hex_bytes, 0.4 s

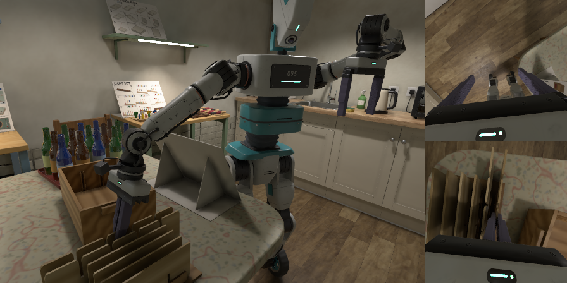R -229 433 549, -18 97 -18, -73 0 68, 5. L 477 121 813, 0 100 0, -92 0 -40, 128. Base. Camera 1250, 1 28 96, 100 -4 0

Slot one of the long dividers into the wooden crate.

82F802757800800800FFA800800800800800800000800800800
